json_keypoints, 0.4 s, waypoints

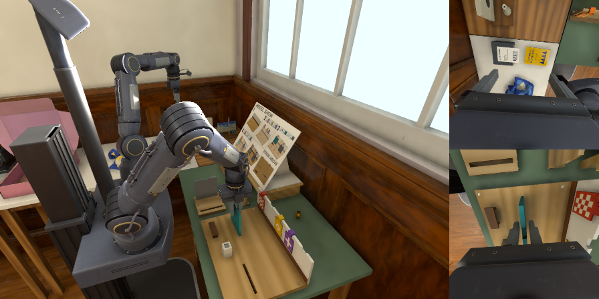R 409 -146 85, 0 0 -100, 100 0 0, 20. L 312 559 323, 0 0 -100, 0 -100 0, 110. Base. Camera 190 -758 719, 25 83 -49, 95 -31 -3
{"right": {"points": [408.7, -146.0, 205.4, 388.7, -146.1, 85.4, 428.6, -146.0, 85.4]}, "left": {"points": [312.4, 559.4, 442.5, 312.2, 494.3, 322.6, 312.2, 624.3, 322.4]}, "base": [0.0, 0.0, 0.000]}

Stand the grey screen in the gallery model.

{"right": {"points": [407.6, -145.9, 218.4, 388.4, -145.7, 98.2, 428.3, -145.5, 98.5]}, "left": {"points": [312.3, 558.9, 442.7, 312.2, 493.8, 322.7, 312.2, 623.8, 322.7]}, "base": [0.0, -0.5, 0.000]}
